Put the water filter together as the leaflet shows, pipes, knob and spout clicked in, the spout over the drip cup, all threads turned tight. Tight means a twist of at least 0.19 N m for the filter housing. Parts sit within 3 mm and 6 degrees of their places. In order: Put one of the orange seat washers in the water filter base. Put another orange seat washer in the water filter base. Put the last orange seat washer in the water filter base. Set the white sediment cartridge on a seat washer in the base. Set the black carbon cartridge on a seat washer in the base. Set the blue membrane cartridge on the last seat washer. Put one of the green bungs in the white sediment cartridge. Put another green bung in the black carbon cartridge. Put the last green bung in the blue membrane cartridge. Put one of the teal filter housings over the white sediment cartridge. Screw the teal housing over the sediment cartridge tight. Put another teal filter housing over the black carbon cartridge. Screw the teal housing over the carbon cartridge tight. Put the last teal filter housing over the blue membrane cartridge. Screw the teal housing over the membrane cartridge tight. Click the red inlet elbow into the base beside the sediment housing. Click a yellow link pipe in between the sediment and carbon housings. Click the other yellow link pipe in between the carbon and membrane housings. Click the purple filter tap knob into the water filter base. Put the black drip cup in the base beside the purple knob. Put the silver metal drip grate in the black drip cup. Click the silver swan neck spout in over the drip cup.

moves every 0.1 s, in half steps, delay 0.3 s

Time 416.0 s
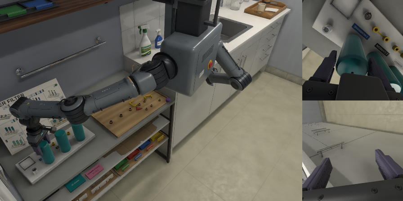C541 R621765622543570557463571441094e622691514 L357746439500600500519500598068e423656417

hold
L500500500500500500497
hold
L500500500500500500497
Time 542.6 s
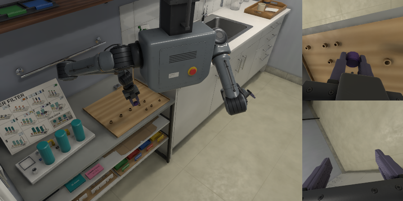C541 R665765551568570521435571474094e601691463 L470752534523597507413524458029e387668502

L424480450484466499500
L426478452484468499500
L426478452484468497500
L424480450484466497500
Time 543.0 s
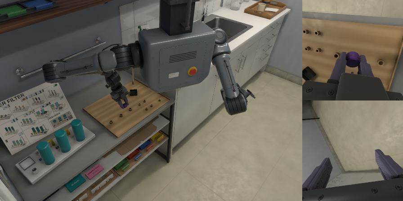C541 R665765551568570521435571474094e601691463 L454748523524597502427519434029e381655481

L424480450484466501500
L424480452484466505500
L424478452487466507500
L424478452487466509500e527468440
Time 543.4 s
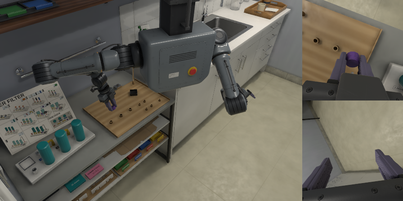C541 R665765551568570521435571474094e601691463 L437743512525597496447510416029e382642461

L422480450485466509500
L424480452485466507500
L424478452487466507500
L424478450487466507500
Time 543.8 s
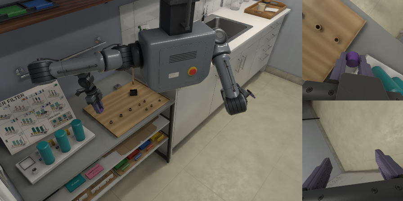C541 R665765551568570521435571474094e601691463 L420738502522597492471499404029e387633447

L422480450485468507500
L424480450485466509500e511468491
L424478452487466509500e510460497
L424478452487466509500e506458503
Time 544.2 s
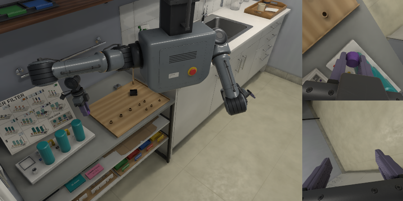C541 R665765551568570521435571474094e601691463 L403733491520597487497487401029e392627438

L422480452489466511500e508468499
L422480452491468515500
L424482454493468515500e510478495
L426486454493466515500e506476502
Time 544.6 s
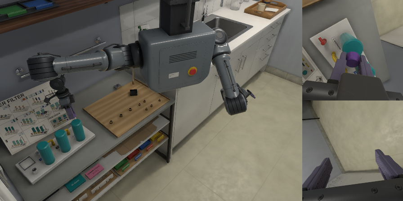C541 R665765551568570520435571474094e601691463 L386729480518597482524478406029e395619437

L428492456493466515500e500486506
L430498458493466517500
L434506459493466517500
L437514461495466514500
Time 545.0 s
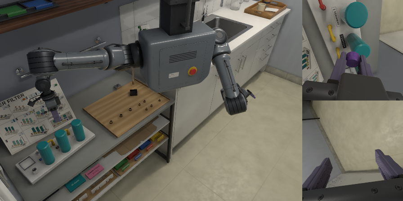C541 R665765551568570520435571474094e601691463 L369725470513597480549476416029e396614437

L439522463495466514500
L443532465495466516500
L449544468495468516500
L456554472495468514500
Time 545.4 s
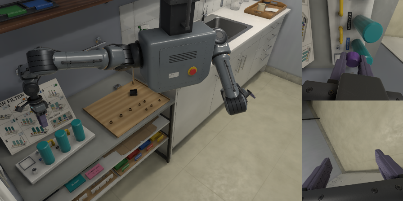C541 R665765551568570520435571474094e601691463 L354726461507597478572480434029e395615438

L460570477495466516500
L466586481497466516500
L479596488499470514500
L487596493499474514500
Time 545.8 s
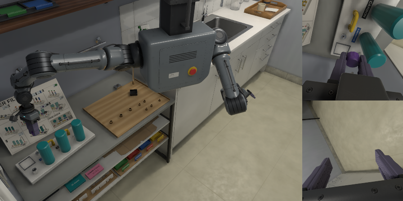C541 R665765551568570520435571474094e601691463 L342735454502597476588487455029e391621442

L494582498499480512500
L498562500501488508500
L500534500500494504500
hold
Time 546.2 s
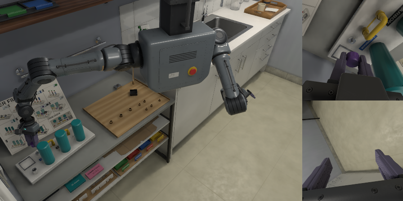C541 R665765551568570520435571474094e601691463 L337755450498597475597496477029e386633450

hold
hold
L500510498
L500518498
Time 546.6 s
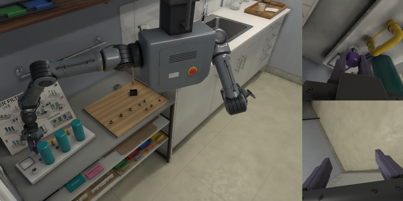C541 R665765551569570520435571475094e601691463 L337764450496597474599500483029e384638453

L500522498
L500518498
L500512500
hold
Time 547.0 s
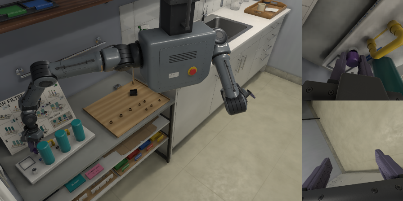C541 R665765551569570520435571475094e601691463 L336766450496597474599500483029e384639454

hold
L502508502
L504516502
L504524502
L506530502
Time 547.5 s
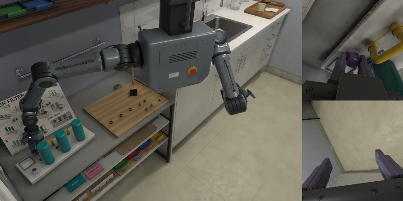C541 R665765551569570520435571475094e601691463 L337768450496597474599500483029e383641455

L506530502
hold
L506528502502502500500
hold
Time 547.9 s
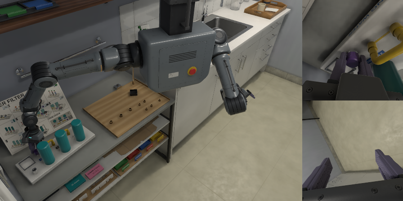C541 R664765551568570520435571475094e601691463 L337769450496596474599500484029e383641456

hold
L504520502
L502510502
L500500500
L500494500
L498492500
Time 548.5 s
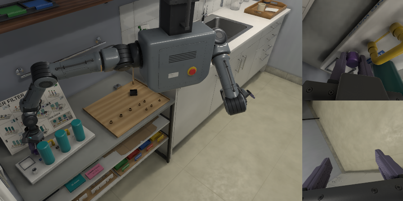C541 R664765551568570521435571474094e601691463 L337769450496597474599500484029e383642456

hold
hold
hold
L500494500
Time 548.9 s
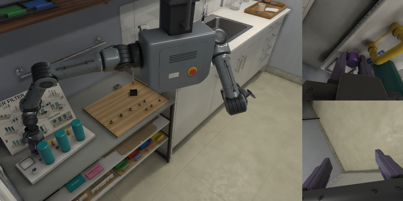C541 R665765551569570521435571474094e601691463 L337769450496597474599500483029e383641456

L500496500502500500517
hold
hold
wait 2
L500502502500500500500
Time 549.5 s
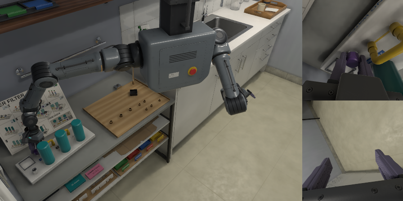C541 R665765551569570520435571475094e601691463 L337769450496597475599500483029e383641456

hold
hold
hold
L500472500
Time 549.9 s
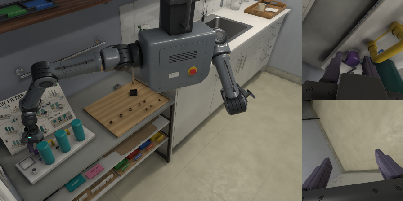C541 R665765551569570520435571474094e601691463 L337768450496597475599500483046e384641455

L504444504
L518430519502498500500
L535432541502498500503e519456460
L555460562502498500500e516472471
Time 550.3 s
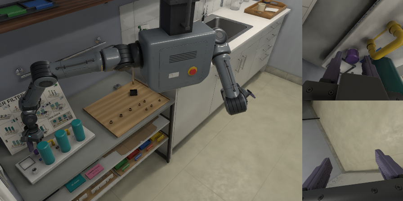C541 R665765551569570521435571475094e601691463 L337764450496597475599500483046e384639454

L568490577504496500504e507490487
L573506582504496498500e500502500
L571508582504496498500e496512504
L571508580504496500500e493516513
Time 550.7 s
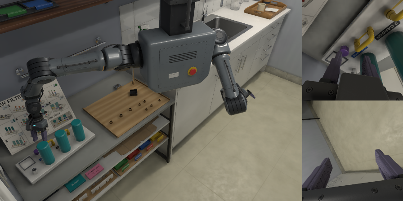C541 R665765550568570520435571474094e601691463 L344753458496597476599501484046e387630446

L573508582506496500504
L573510580504496500500
L571510580504496500500
L571508582506496498500
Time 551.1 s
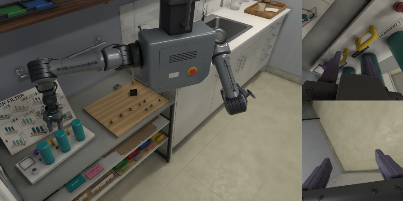C541 R665765551569570520435571475094e601691463 L362754478497598479599501488054e387631447

L573508580504496498503
L573508580504496500500
L573508582504496500500
L571508580504496500500
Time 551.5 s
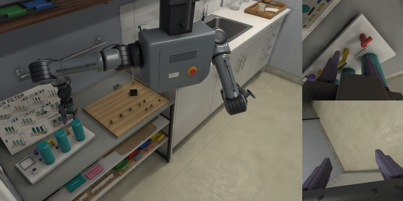C541 R665765551569570520435571475094e601691463 L378756496498598483600501491057e384636453

L571508580504496500503
L571508580504496500500
L571508582504496500500
L571508580504496500500e500540578
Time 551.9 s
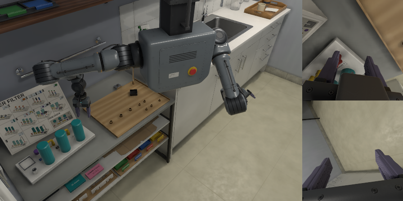C541 R665765551569570520435571475094e601691463 L394758514498599486600501494060e381645464

L573508580506496500503e505536580
L571508580504496500500
L571510580504496500500
L573508580504496500500
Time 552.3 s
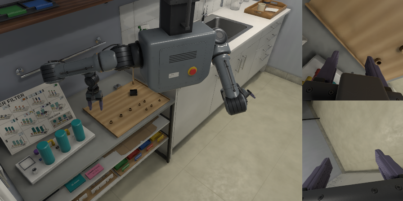C541 R665765551569570520435571475094e601691463 L410760532499599489600501497063e381655480

L573508580504496500504e526520594
L573508580504496500500e529500604
L569506583506496500500e536502597
L571508580e544506593
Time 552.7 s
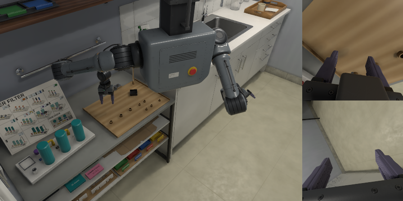C541 R665765551569570520435571475094e601691463 L426762549499600492600501500067e385664499

L573508578504496500503e550502590
L571506582506496500500e555506584
L571506580504496500500e560514573
L571508579504496500500e566516569
